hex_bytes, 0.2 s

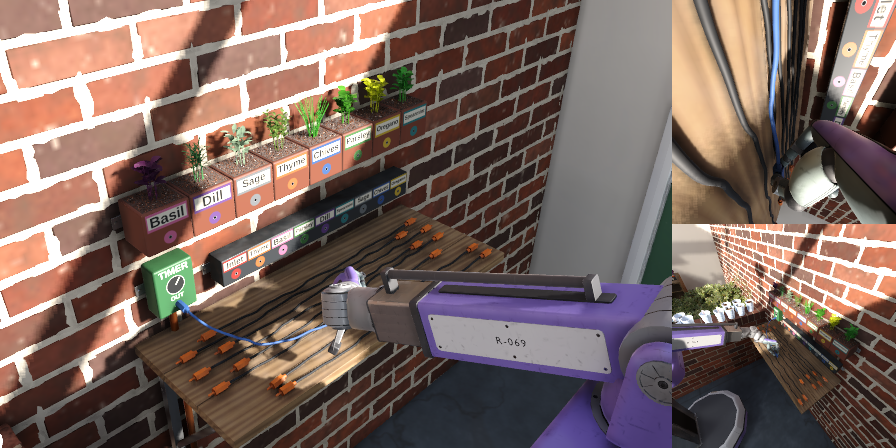R 69 854 1077, 66 57 49, -61 3 79, 0, tips 16 36 121, 16 62 122, 7 33 78, -8 29 71, -16 30 61. Base. Camera 878, 0 53 85, 100 0 0

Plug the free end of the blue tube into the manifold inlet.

7F27FC7FB800800800FFF8058147FE8008008007FE7FB7E38017F87E6800800800800800800
